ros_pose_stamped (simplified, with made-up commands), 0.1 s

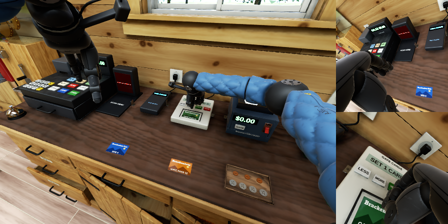R 655 -417 80, 0 -1 -100, 59 -81 1, 0, tips 30 47 85, 24 50 125, 6 44 77, -13 41 71. L 498 -16 359, 0 0 -100, -100 0 0, 96, tips 17 13 122, 29 -106 123, 6 -107 125, -18 -107 121. Camera 124 -37 527, 73 -33 -60, -41 -91 0
right_pose: {position: {x: 0.6548, y: -0.4168, z: 0.0804}, orientation: {x: 0.951, y: 0.310, z: 0.000, w: 0.004}}
right_gripper: {position: 0.0000}
right_thumb: {thumb_x: 0.0303, thumb_y: 0.0474, thumb_z: 0.0850}
right_index: {index_x: 0.0238, index_y: 0.0504, index_z: 0.1246}
right_middle: {middle_x: 0.0056, middle_y: 0.0439, middle_z: 0.0771}
right_ring: {ring_x: -0.0131, ring_y: 0.0409, ring_z: 0.0707}
left_pose: {position: {x: 0.4979, y: -0.0160, z: 0.3594}, orientation: {x: 0.707, y: -0.707, z: -0.001, w: 0.000}}
left_gripper: {position: 0.0960}
left_thumb: {thumb_x: 0.0169, thumb_y: 0.0126, thumb_z: 0.1220}
left_index: {index_x: 0.0291, index_y: -0.1059, index_z: 0.1235}
left_middle: {middle_x: 0.0056, middle_y: -0.1069, middle_z: 0.1246}
left_ring: {ring_x: -0.0180, ring_y: -0.1070, ring_z: 0.1210}

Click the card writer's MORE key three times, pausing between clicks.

right_pose: {position: {x: 0.6555, y: -0.4174, z: 0.0804}, orientation: {x: 0.951, y: 0.310, z: 0.000, w: 0.004}}
right_thumb: {thumb_x: 0.0244, thumb_y: 0.0446, thumb_z: 0.0814}
right_index: {index_x: 0.0237, index_y: 0.0468, index_z: 0.1237}
right_middle: {middle_x: 0.0056, middle_y: 0.0443, middle_z: 0.0745}
right_ring: {ring_x: -0.0134, ring_y: 0.0403, ring_z: 0.0670}
left_pose: {position: {x: 0.4980, y: -0.0161, z: 0.3594}, orientation: {x: 0.707, y: -0.707, z: -0.001, w: 0.000}}
